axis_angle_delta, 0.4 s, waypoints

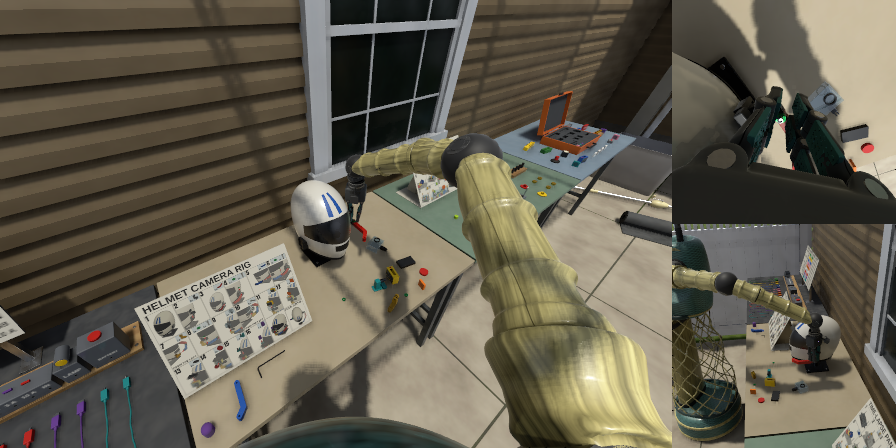R 971 -326 985, 0 -1 -100, -44 -90 1, 16. Base. Head -15 40. Camera 133 -23 1683, 74 -19 -64, -26 -97 0

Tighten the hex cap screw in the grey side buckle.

position: 0.1 1.1 -0.1; rotation: 0.01 0.01 1.00 41.4; gripper: 0.0
